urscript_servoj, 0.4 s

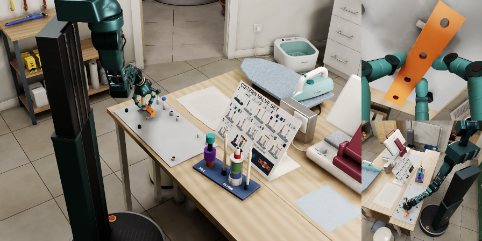R joints -96 18 64 -35 -61 -115, 84 444 58, -1 1 -100, -73 -69 0, 35, tips 0 -32 153, 20 12 150, -20 12 150. Torso joints 836. Base. Camera 620 -1556 1431, -14 80 -58, 99 16 -1
servoj([-1.6829, 0.3208, 1.1209, -0.6182, -1.0602, -2.0070])
rq_move(194)
set_thumb([0.000, -0.032, 0.153])
set_index([0.020, 0.012, 0.150])
set_middle([-0.020, 0.012, 0.150])
set_torso([0.836])
set_base([0.000, 0.000, 0.0000])

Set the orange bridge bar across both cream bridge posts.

servoj([-1.6206, 0.3466, 1.3058, -0.5161, -1.2165, -1.8471])
rq_move(220)
set_thumb([0.000, -0.015, 0.148])
set_index([0.009, 0.005, 0.145])
set_middle([-0.010, 0.005, 0.145])
set_base([0.000, 0.000, -0.0002])
